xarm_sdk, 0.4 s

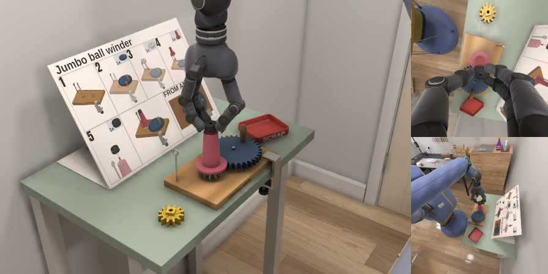R 588 51 159, 0 1 -100, 95 32 0, 19, tips 0 -22 176, 15 19 178, -15 19 177. Base. Camera -44 681 651, 62 -60 -51, -70 -71 -1
arm.set_servo_cartesian([587.7, 51.5, 158.8, 179.9, -0.4, 108.6])
arm.set_gripper_position(106)
arm.move_thumb(0.0, -22.1, 176.2)
arm.move_index(15.2, 19.4, 178.2)
arm.move_middle(-15.2, 19.4, 177.4)
base.move(0.0, 0.0, 0.0)

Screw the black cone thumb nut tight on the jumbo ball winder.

arm.set_servo_cartesian([588.1, 51.4, 158.8, 180.1, -0.4, 118.5])
arm.set_gripper_position(133)
arm.move_thumb(0.0, -25.3, 176.4)
arm.move_index(15.2, 22.4, 178.3)
arm.move_middle(-15.2, 22.6, 177.3)
